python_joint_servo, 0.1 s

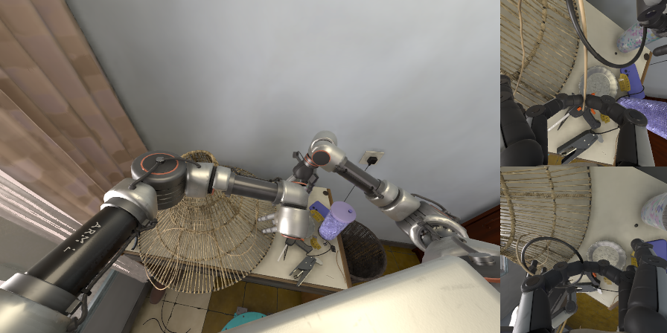R joints 28 49 -30 122 72 -98 132, 501 -294 181, 1 29 -96, 13 -95 -29, 0, tips 0 -10 129, 23 78 145, 0 5 131, -23 78 145. L joints 81 -19 -108 84 -130 70 27, 408 -236 134, 46 -25 -85, -5 -96 26, 1, tips 0 12 129, 23 -102 129, 0 -7 131, -23 -100 132. Torso joints 767. Base. Head -14 45. Camera 129 -20 740, 69 -17 -71, -24 -97 0
right.servo_j([0.484, 0.853, -0.526, 2.122, 1.250, -1.710, 2.302])
right.gripper.move(0.000)
right.move_thumb(0.000, -0.010, 0.129)
right.move_index(0.023, 0.078, 0.145)
right.move_middle(0.000, 0.005, 0.131)
right.move_ring(-0.023, 0.078, 0.145)
left.servo_j([1.413, -0.332, -1.893, 1.474, -2.275, 1.216, 0.479])
left.gripper.move(0.001)
left.move_thumb(0.000, 0.012, 0.129)
left.move_index(0.023, -0.102, 0.129)
left.move_middle(0.000, -0.007, 0.131)
left.move_ring(-0.023, -0.100, 0.132)
torso.move(0.767)
base.move(0.000, 0.000, 0.000)
head.move(-0.244, 0.784)

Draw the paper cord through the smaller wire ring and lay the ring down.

right.move_thumb(0.000, -0.003, 0.124)
right.move_index(0.023, 0.077, 0.145)
right.move_middle(0.000, -0.006, 0.123)
right.move_ring(-0.023, 0.077, 0.145)
left.servo_j([1.412, -0.330, -1.892, 1.477, -2.278, 1.217, 0.487])
left.move_thumb(0.000, 0.007, 0.129)
left.move_middle(0.000, -0.002, 0.131)
left.move_ring(-0.023, -0.103, 0.128)
head.move(-0.243, 0.784)
